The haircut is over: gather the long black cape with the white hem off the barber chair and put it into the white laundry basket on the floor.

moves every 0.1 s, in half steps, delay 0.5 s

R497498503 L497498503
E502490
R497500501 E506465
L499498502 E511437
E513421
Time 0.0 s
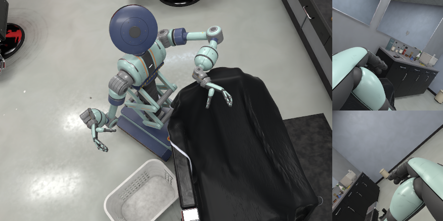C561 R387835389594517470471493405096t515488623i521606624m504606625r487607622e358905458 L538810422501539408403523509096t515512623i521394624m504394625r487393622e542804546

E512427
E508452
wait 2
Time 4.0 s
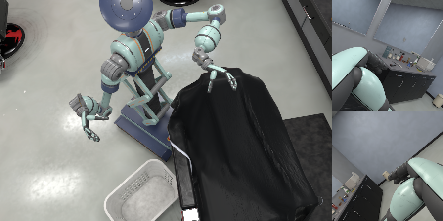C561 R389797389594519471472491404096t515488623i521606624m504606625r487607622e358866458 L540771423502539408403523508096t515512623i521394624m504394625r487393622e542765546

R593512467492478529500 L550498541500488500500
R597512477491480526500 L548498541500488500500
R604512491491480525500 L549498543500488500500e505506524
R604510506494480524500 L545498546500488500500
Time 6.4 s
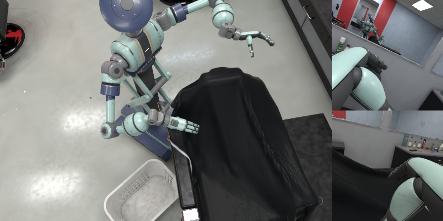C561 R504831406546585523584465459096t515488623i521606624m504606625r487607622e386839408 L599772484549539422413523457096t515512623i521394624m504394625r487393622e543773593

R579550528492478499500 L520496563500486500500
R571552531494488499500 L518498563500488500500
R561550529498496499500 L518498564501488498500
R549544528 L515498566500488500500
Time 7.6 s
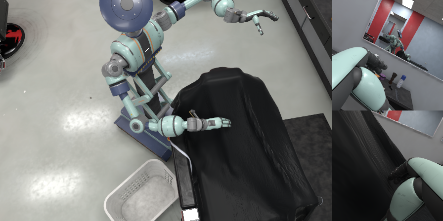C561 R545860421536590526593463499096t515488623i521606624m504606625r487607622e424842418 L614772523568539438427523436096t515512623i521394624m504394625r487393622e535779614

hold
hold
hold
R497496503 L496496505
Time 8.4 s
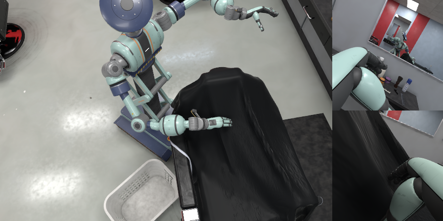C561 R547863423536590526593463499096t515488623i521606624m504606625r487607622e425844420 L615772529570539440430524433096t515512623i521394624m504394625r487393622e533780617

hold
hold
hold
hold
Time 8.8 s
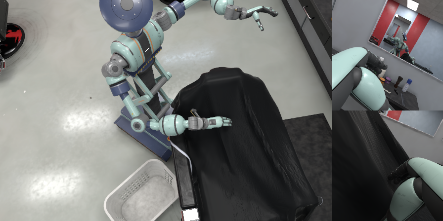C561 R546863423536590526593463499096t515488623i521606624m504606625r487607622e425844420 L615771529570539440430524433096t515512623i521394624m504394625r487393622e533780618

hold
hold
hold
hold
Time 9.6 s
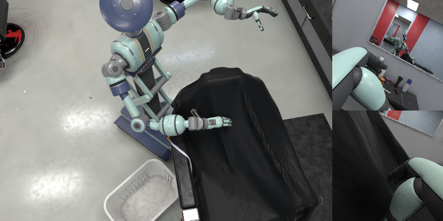C561 R546863423536590526593463499096t515488623i521606624m504606625r487607622e425844420 L615771529570539440430524433096t515512623i521394624m504394625r487393622e533780618

Rt500504501i500496501m500495500r500495500
Rt500504501i500495501
Rt500506501i500493501m500495500r500495500
Rt500507500i500494500m500495500r500495500
Rt500506500i500495500m500495500r500495500
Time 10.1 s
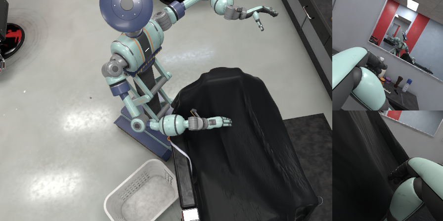C561 R546863423536590526593463499096t515488623i521605624m504606625r487606622e425844420 L615771529570539440430524433096t515512623i521394624m504394625r487393622e533780618

Rt500505500i500496500m500495500r500495500
Rt500506500i500495500m500495500r500495500
Rt500506500i500495500m500495500r500495500
Rt500506500i500495500m500495500r500495500
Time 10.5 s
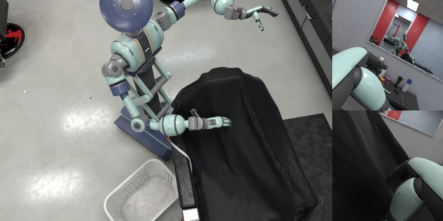C561 R546863423536590526593463499088t515495624i521597626m504600625r488600622e425844420 L615771529570539440430524433096t515512623i521394624m504394625r487393622e533780618

Rt500506500i500495500m500495500r500495500
Rt500506500i500495500m500495500r500495500
Rt500505500i500495500m500495500r500495500
Rt500505500i500495500m500495500r500495500
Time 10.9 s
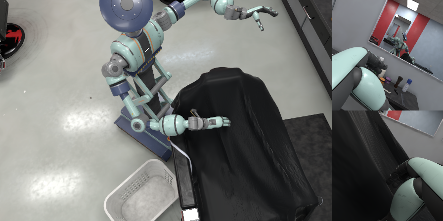C561 R546863423536590526593463499075t515502624i521591625m504593625r488593622e425844420 L615771529570539440430524433096t515512623i521394624m504394625r487393622e533780618

Rt500505500i500495500m500495500r500495500
Ri500495500m500495500r500495500
Rt500504500i500495500m500495500r500495500
Rt500504500i500495500m500495500r500495500
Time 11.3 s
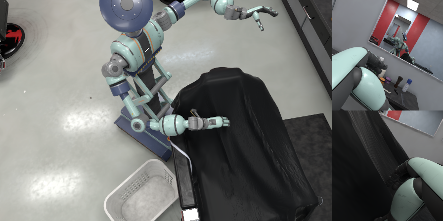C561 R546863423536590526593463499062t515509624i521585625m504587625r488587622e425844420 L615771529570539440430524433096t515512623i521394624m504394625r487393622e533780618

Rt500504500i500495500m500495500r500495500
Rt500504500i500495500m500495500r500495500
Rt500504500i500495500m500495500r500495500
Ri500495500m500495500r500495500
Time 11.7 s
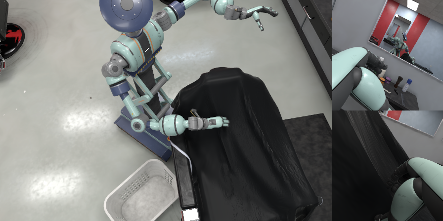C561 R546863423536590526593463499051t515514624i521579625m504581625r488581622e425844420 L615771529570539440430524433096t515512623i521394624m504394625r487393622e533780618

Rt500504500i500495500m500495500r500495500
Rt500504500i500495500m500495500r500495500
Rt500504500i500495500m500495500r500495500
Rt500504500i500495500m500495500r500495500
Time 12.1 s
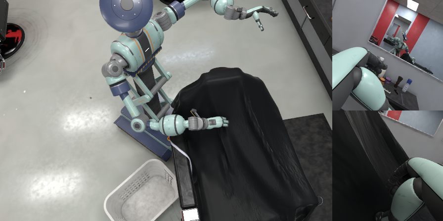C561 R546863423536590526593463499040t515519624i521573625m504575625r488575622e425844420 L615771529570539440430524433096t515512623i521394624m504394625r487393622e533780618

Rt500504500i500495500m500495500r500495500
Rt500504500i500495500m500495500r500495500
Rt500504500i500494500m500495500r500495500
Rt500504500i500494500m500495500r500495500
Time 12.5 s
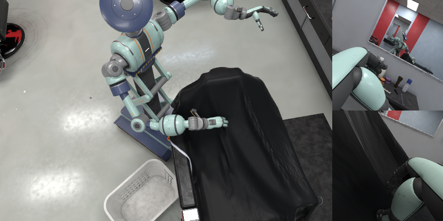C561 R546863423536590526593463499029t515523624i521567625m504568625r488568622e425844420 L615771529570539440430524433096t515512623i521394624m504394625r487393622e533780618

Rt500505500i500494500m500495500r500495500
Rt500505500i500494500m500495500r500495500
Rt500505500i500494500m500495500r500495500
Rt500505500i500493499m500495500r500495500
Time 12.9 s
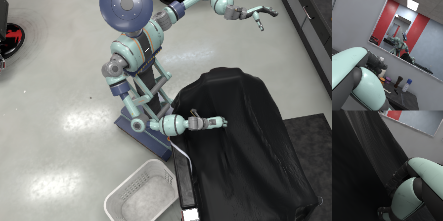C561 R546863423536590526593463499019t515528624i521561626m504562625r488562622e425844420 L615771529570539440430524433096t515512623i521394624m504394625r487393622e533780618

Rt499505500i500493499m500495500r500495500
Rt499505500i500494499m500495500r500495500
Rt500506500m500494500r500495500
Rt500507500r500496500
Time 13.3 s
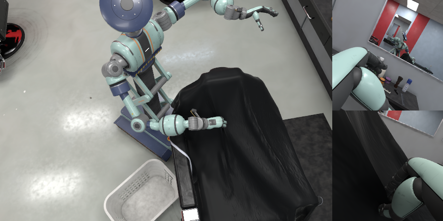C561 R546863423536590526593463499007t516533624i521554626m504556626r488556622e425844420 L615771529570539440430524433096t515512623i521394624m504394625r487393622e533780618

Rt501512496i499493498m500497498
Rt504534484i498480491m501490494
Rt508550468i496469483m501484490
Rt509554461i496465478m501482489
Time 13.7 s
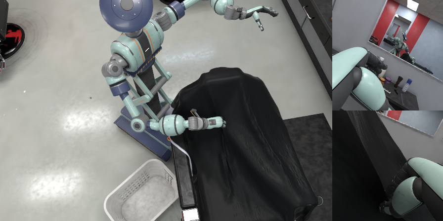C561 R546863423536590526593463499000t515535625i521550626m504550626r488550622e425844420 L615771529570539440430524433096t515512623i521394624m504394625r487393622e533780618

hold
Rt510552462i495467479
hold
hold
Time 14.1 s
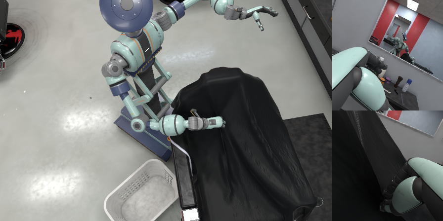C561 R546863423536590526593463499000t514538625i521550626m505549626r488547622e425844420 L615771529570539440430524433096t515512623i521394624m504394625r487393622e533780618

Rm502481489
Rt511551463
hold
Rt511551463
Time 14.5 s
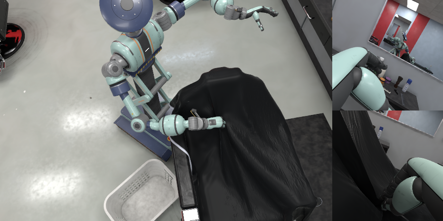C561 R546863423536590526593463499000t513540624i522548625m504549626r488547622e425844420 L615771529570539440430524433096t515512623i521394624m504394625r487393622e533780618

hold
hold
hold
hold
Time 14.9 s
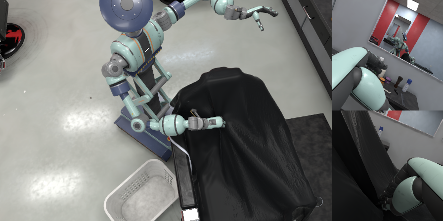C561 R546863423536590526593463499000t512541624i522548625m504550626r488547622e425844420 L615771529570539440430524433096t515512623i521394624m504394625r487393622e533780618

hold
hold
hold
hold
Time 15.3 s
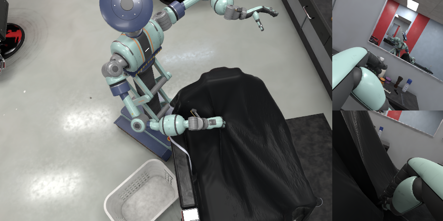C561 R546863423536590526593463499000t512541624i522548625m504550627r488547622e425844420 L615771529570539440430524433096t515512623i521394624m504394625r487393622e533780618

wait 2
R496482498498502499500
R496464494498506499500
R496444489496510498500
R495428487496512498500
R495410482495514498500
R494398480494516499500
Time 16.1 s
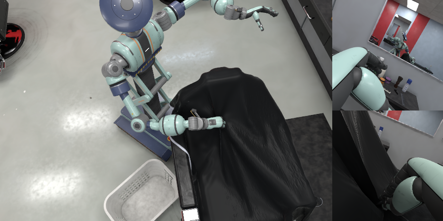C561 R546861423536590525593463499000t512541624i522548625m504550627r488547622e425843420 L615771529570539440430524433096t515512623i521394624m504394625r487393622e533780618

R491394476494518499500
R489394475495518498500
R489394475495518498500
R487392475495518498500
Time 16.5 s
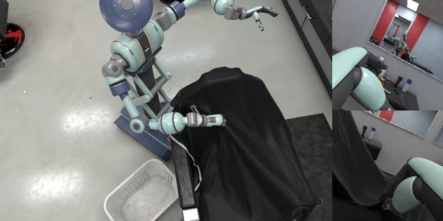C561 R546846419539590519592462491000t512541624i522549625m504550627r488547622e425839417 L615771529570539440430524433096t515512623i521394624m504394625r487393622e533780618

R486394477495518498500
R484394476493518497500
R482396477493518497500
R478394475495518498500
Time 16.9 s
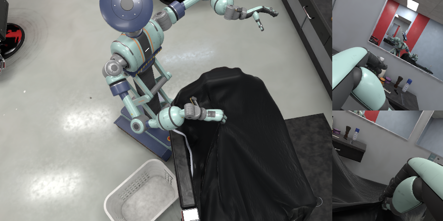C561 R544823412542590510590460480000t512541624i522549625m503550627r488547622e428830412 L615771529570539440430524433096t515512623i521394624m504394625r487393622e533780617

R478394475494518499500
R476398474494518499500
R474396474495518498500
R473398473493518497500
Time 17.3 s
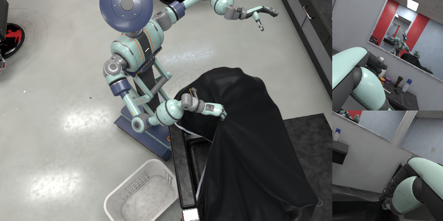C561 R542803407544590501586458471000t513541624i522549625m503550627r488547622e431822409 L615771529570539440430524433096t515512623i521394624m504394625r487393622e533780618

R468396473493518497500
R466398472495518498500
R464398473495520498500
R462402472493518497500e507430505
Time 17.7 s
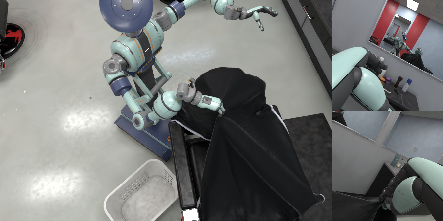C561 R537778399545589490580455460000t513542624i522549625m503550627r488547622e436804406 L615771529570539440430524433096t515512623i521394624m504394625r487393622e533780618

R459402473493518497500e500426504
R456404472495518498500e500428509
R451404472495518498500
R449410471494520499500 L497498503
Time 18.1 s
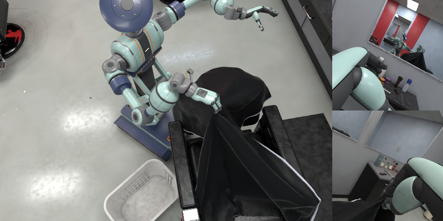C561 R530756392544587479573452452000t513542624i522549625m503550627r488547622e438789406 L615771529570539440430524433096t515512623i521394624m504394625r487393622e533780618

R445406471494522499500
R442412472496522498500
R438416473496522498500
R436420472496520498500
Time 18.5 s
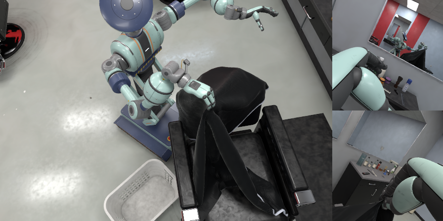C561 R521735385542585469565448445000t513542624i522549625m503550627r488547622e436773407 L615772529570539440430524433096t515512623i521394624m504394625r487393622e533780618

R431422472496520498500
R427424472496522500500
R422428473496524500500
R422434474496522498500
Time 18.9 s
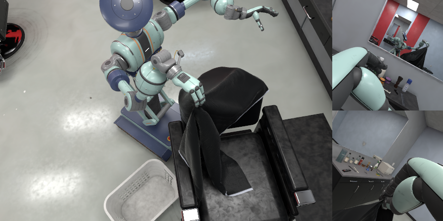C561 R509716377536584460555446436000t513542624i522549625m503550627r488547622e433757410 L615771529570539440430524433096t515512623i521394624m504394625r487393622e533780618

R417438475496522498500
R413444475496522500500
R408448475496522500500
R405452473496522498500
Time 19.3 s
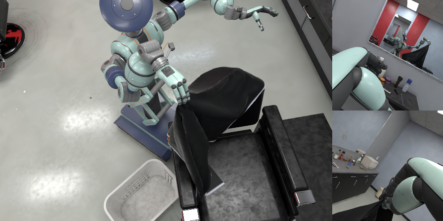C561 R494699370529583452543444429000t513542624i522550625m503550627r488547622e427744415 L615771529570539440430524433096t515512623i521394624m504394625r487393622e533780618

R404460475496522498500
R400466478496522500500
R400472480496522500500
R399478482496522498500
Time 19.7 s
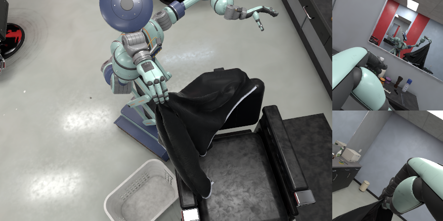C561 R475686363521582446531442425000t513542624i522550626m503550627r488547622e420734419 L615771529570539440430524433096t515512623i521394624m504394625r487393622e533780618

R397482481496522500500
R395484480496522500500e471492502
R397486481498522499500e472492505
R396488483498522499500
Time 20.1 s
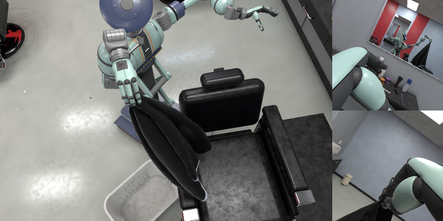C561 R453678357512580441518440422000t513542624i522550626m503550627r488547622e412729421 L615771529570539440430524433096t515512623i521394624m504394625r487393622e533780618

R405492487496520500500
R412496486496518500500
R427498488498514499500
R440500491498512499500
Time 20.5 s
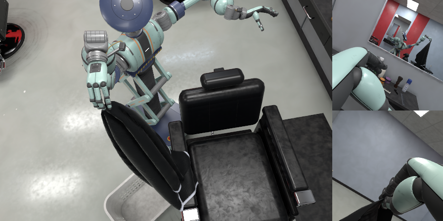C561 R430674351502579438504438421000t513543624i522550626m503550627r488547622e402727420 L615771529570539440430524433096t515512623i521394624m504394625r487393622e533780617

R451502496497510501500
R465502500499508502500
R479500502
hold
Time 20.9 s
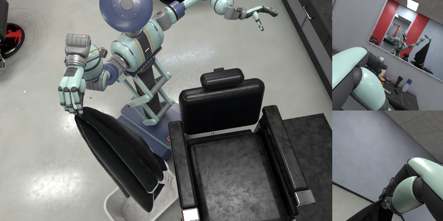C561 R411673347494577437494437423000t513543624i522550626m503550627r488547622e395728419 L615771529570539440430524433096t515512623i521394624m504394625r487393622e533780617

hold
hold
L497498503
hold
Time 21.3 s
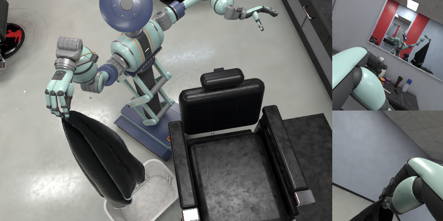C561 R403673346490577437489436424000t513543624i522550626m503550627r488547622e392729418 L614771529570539440430524433096t515512623i521394624m504394625r487393622e533780617

R498502505
hold
hold
hold
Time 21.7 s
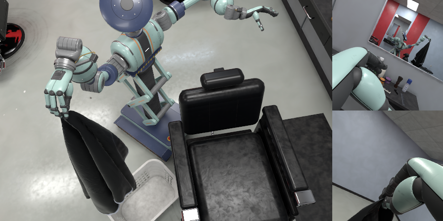C561 R403673346490577437490436424000t513543624i522550626m503550627r488547622e392729418 L615771529570539440430524433096t515512623i521394624m504394625r487393622e533780618

hold
hold
hold
hold
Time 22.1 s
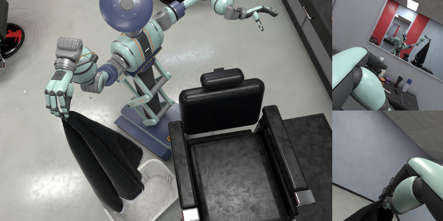C561 R403674346490577437490436424000t513543624i522550626m503550627r488547622e392729417 L614771529570539440430524433096t515512623i521394624m504394625r487393622e533780618

hold
R498520504501500498500
R498544504
R496566498503498499500
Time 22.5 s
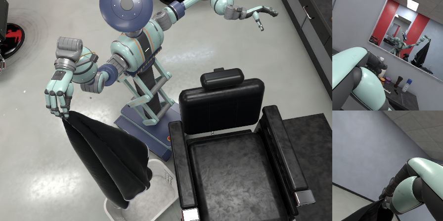C561 R403674346490577437490436424000t513543624i522550626m503550627r488547622e392729417 L614771529570539440430524433096t515512623i521394624m504394625r487393622e533780618

R496582498
R497596501503498499500e471590446
R498602504504498500500
R496604505504498500500
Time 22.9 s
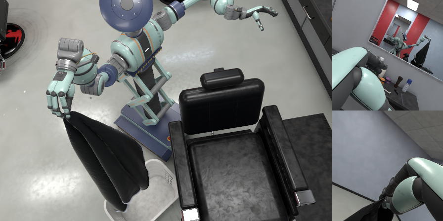C561 R404678346491577437489436424000t513543624i522550626m503550627r488547622e390734412 L615771529570539440430523433096t515512623i521394624m504394625r487393622e533780618

R496604505505496498500
R497606503
R497604503504498500500
R498606504504496500500e440570502
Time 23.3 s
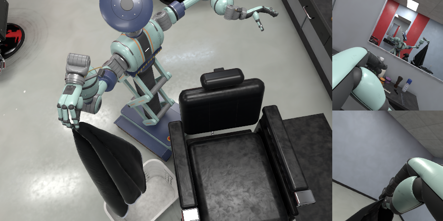C561 R404699345492578438491437423000t513543624i522550626m503550627r488547622e381754401 L615771529570539440430524433096t515512623i521394624m504394625r487393622e533780618

R498604504505496498500e433558512
R496604505505498498500
R496604505504498500500
R497606503504496500500
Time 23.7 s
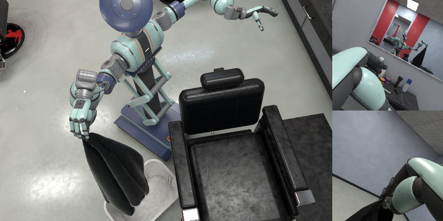C561 R404724345493579439492439421000t513543624i522550626m503550627r488547622e368773397 L615771529570539440430524433096t515512623i521394624m504394625r487393622e533780618

R497604501505496498500
R495604502
R495604502503498497500e460502531
R495604502505496498500
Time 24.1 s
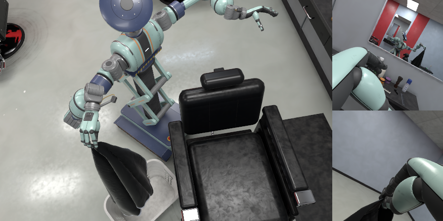C561 R404748345494581441494441420000t513543624i522550626m503550627r488547622e349783404 L614771529570539440430524433096t515512623i521394624m504394625r487393622e533780618

R497604503
R497604501503498499500
R497604501503496499500
R495606502504496500500
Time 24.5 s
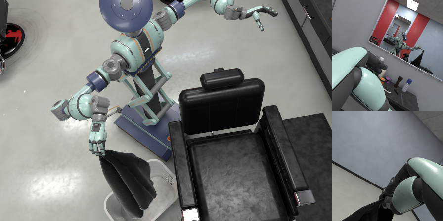C561 R404770345496582443495443418000t513543624i522550626m503550627r488547622e335783414 L614771529570539440430524433096t515512623i521394624m504394625r487393622e533780618

R495604502504498500500
R497602501503498499500
R497606501504498500500
R497606501504498500500
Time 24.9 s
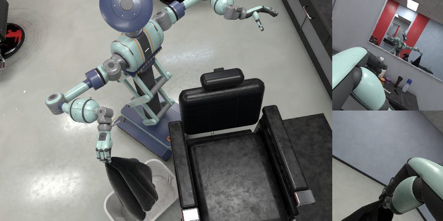C561 R404797345498584445497445416000t513543624i522550626m503550627r488547622e325781424 L615771529570539440430524433096t515512623i521394624m504394625r487393622e533780617

R497604501504498500500
R497606501
R497606501504500500500
R497606501504500500500
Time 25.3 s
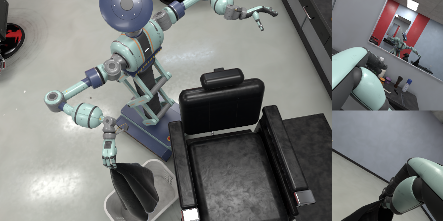C561 R404818345499585447498447415000t513543624i522550626m503550627r488547622e324780425 L614771529570539440430524433096t515512623i521394624m504394625r487393622e533780617

R496604500504498500500
R497604501504498500500
R497602503504500502500
R497606503504500500500
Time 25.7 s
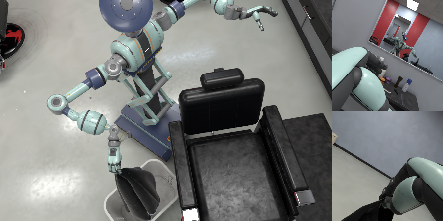C561 R404843345500587450499450413000t513543623i522550626m503550627r488547622e328781421 L614771529570539440430524433096t515512623i521394624m504394625r487393622e533780618

R497606501504498500500
R497606501504498500500
R497606501504500500500
R497606501504500502500e565566472
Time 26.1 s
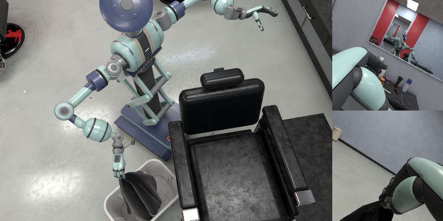C561 R404870345500588453500453412000t513543623i522550626m503550627r488547622e337789412 L614771529570539440430524433096t515512623i521394624m504394625r487393622e533780618

R497604501504498502500
R499602497504498500500
R496604500
R497606503504500500500
